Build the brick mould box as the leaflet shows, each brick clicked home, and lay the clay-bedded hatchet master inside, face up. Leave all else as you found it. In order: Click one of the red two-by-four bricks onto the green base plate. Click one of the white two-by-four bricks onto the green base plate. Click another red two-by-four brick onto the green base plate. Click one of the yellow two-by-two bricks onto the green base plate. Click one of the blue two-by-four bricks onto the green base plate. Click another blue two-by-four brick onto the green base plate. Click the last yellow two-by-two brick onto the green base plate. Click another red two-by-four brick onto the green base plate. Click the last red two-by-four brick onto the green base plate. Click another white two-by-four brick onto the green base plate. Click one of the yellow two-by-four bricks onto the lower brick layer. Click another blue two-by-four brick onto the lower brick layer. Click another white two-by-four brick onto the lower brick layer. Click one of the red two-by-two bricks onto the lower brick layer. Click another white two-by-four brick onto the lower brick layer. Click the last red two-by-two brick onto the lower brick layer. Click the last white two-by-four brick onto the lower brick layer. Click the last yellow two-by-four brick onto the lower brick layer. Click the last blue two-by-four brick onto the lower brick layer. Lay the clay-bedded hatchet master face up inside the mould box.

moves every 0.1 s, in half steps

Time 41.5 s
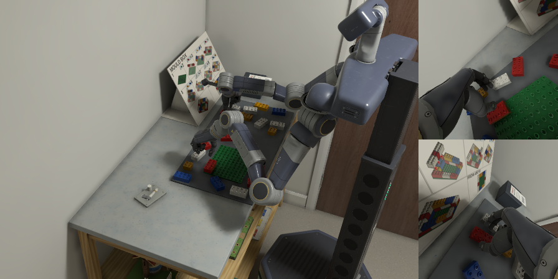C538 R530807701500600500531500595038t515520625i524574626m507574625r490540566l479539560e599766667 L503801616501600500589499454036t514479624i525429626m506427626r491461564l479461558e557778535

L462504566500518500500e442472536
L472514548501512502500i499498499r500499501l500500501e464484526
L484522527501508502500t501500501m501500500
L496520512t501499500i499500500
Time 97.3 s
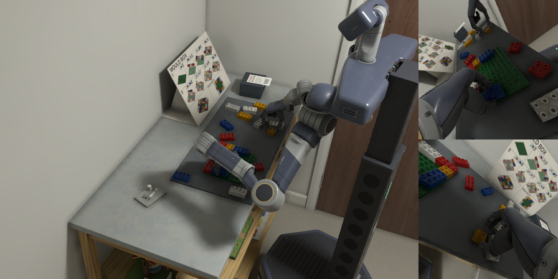C538 R578807670500600500409500541039t515520625i524574625m506573625r490540566l478540559e673787672 L520810598501600500462501407026t515473624i523433625m506432625r490458556l478459551e556765517

L496500486
L499502491
L505502504
L506502506e493496500
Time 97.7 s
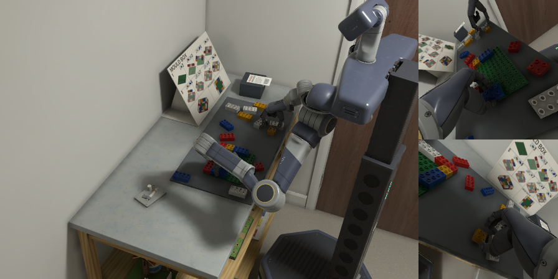C538 R578807670500600500409500541039t515520625i524574625m506573625r490540566l478540559e673787672 L519810597501600500462501407026t515474624i523433625m506433625r490458556l478459551e556765517

hold
L505502504
hold
Lt502478493i499511497m500510496r500499500
L504500502t501492498i500504499m500504499
L504498502t500501500i500499500m500499500r500501500
Lt500502500i500498500m500498500r500501500
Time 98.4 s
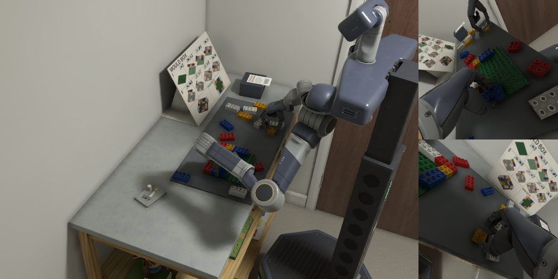C538 R578807670500600500409500541039t515520625i524574625m506573625r490540566l478540559e673788672 L519810597501600500462501407028t515476624i524433625m506433625r490458556l478459551e556765517

L503494501t500502500i500496500m500496500
L503480498498502501500t500503500i500495500m500495500
L502468496t500504500i500495500m500495500r500500503l500500503
L503476498499500503500t500503500r500501504l500501503
